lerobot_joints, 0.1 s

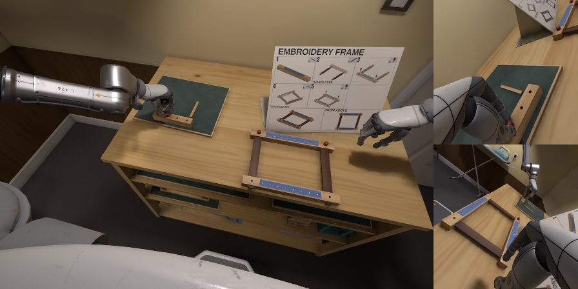R joints 52 73 -59 92 122 -64 -72, 591 -365 109, 0 4 -100, 0 100 4, 17, tips 15 28 134, 17 74 135, 7 47 80, -11 43 71. L joints 60 77 -94 110 44 -19 43, 617 328 55, 3 -2 -100, -82 57 -4, 1, tips 16 -38 135, 17 -64 136, 7 -47 79, -11 -44 71. Torso joints 745. Base. Head 13 55. Camera 126 16 632, 56 13 -82, 23 -97 0
{"right_j1.pos": 52.3, "right_j2.pos": 73.3, "right_j3.pos": -58.6, "right_j4.pos": 92.3, "right_j5.pos": 122.3, "right_j6.pos": -64.3, "right_j7.pos": -72.2, "right_grip.pos": 16, "right_thumb_x.pos": 14.8, "right_thumb_y.pos": 27.6, "right_thumb_z.pos": 134.5, "right_index_x.pos": 16.5, "right_index_y.pos": 73.8, "right_index_z.pos": 135.2, "right_middle_x.pos": 7.0, "right_middle_y.pos": 46.9, "right_middle_z.pos": 79.9, "right_ring_x.pos": -10.7, "right_ring_y.pos": 43.3, "right_ring_z.pos": 71.0, "left_j1.pos": 59.8, "left_j2.pos": 76.8, "left_j3.pos": -93.8, "left_j4.pos": 109.7, "left_j5.pos": 44.1, "left_j6.pos": -18.6, "left_j7.pos": 42.6, "left_grip.pos": 1, "left_thumb_x.pos": 16.4, "left_thumb_y.pos": -38.0, "left_thumb_z.pos": 134.6, "left_index_x.pos": 16.9, "left_index_y.pos": -64.0, "left_index_z.pos": 135.7, "left_middle_x.pos": 6.7, "left_middle_y.pos": -47.3, "left_middle_z.pos": 79.4, "left_ring_x.pos": -11.1, "left_ring_y.pos": -43.8, "left_ring_z.pos": 70.9, "t1.pos": 744.9, "forward.pos": 0.0, "left.pos": 0.0, "turn_left.pos": 0.0, "pan.pos": 13.1, "tilt.pos": 55.0}

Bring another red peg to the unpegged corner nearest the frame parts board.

{"right_j1.pos": 52.3, "right_j2.pos": 73.3, "right_j3.pos": -58.6, "right_j4.pos": 92.3, "right_j5.pos": 122.3, "right_j6.pos": -64.3, "right_j7.pos": -72.2, "right_grip.pos": 16, "right_thumb_x.pos": 15.4, "right_thumb_y.pos": 27.3, "right_thumb_z.pos": 133.7, "right_index_x.pos": 16.6, "right_index_y.pos": 72.5, "right_index_z.pos": 135.1, "right_middle_x.pos": 6.9, "right_middle_y.pos": 46.5, "right_middle_z.pos": 79.7, "right_ring_x.pos": -10.7, "right_ring_y.pos": 43.4, "right_ring_z.pos": 70.8, "left_j1.pos": 60.0, "left_j2.pos": 76.9, "left_j3.pos": -93.8, "left_j4.pos": 109.8, "left_j5.pos": 44.3, "left_j6.pos": -18.7, "left_j7.pos": 42.6, "left_grip.pos": 0, "left_thumb_x.pos": 17.4, "left_thumb_y.pos": -50.8, "left_thumb_z.pos": 129.9, "left_index_x.pos": 19.1, "left_index_y.pos": -52.5, "left_index_z.pos": 131.2, "left_middle_x.pos": 6.7, "left_middle_y.pos": -47.2, "left_middle_z.pos": 76.3, "left_ring_x.pos": -11.1, "left_ring_y.pos": -43.8, "left_ring_z.pos": 68.3, "t1.pos": 744.9, "forward.pos": 0.0, "left.pos": 0.0, "turn_left.pos": 0.0, "pan.pos": 13.1, "tilt.pos": 55.0}
